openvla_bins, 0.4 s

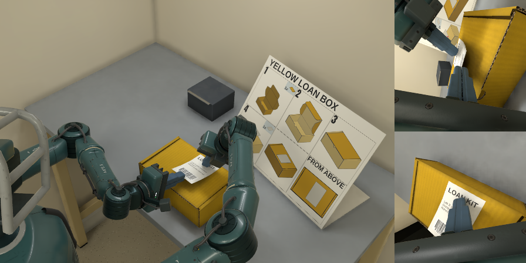R 27 84 1263, -37 40 84, 89 40 20, 0. L -48 120 1211, 67 -22 71, -22 86 47, 0. Base. Camera 1006, 0 -74 -67

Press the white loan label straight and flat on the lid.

128 129 129 128 128 128 0 128 128 128 128 128 128 1 128 128 128
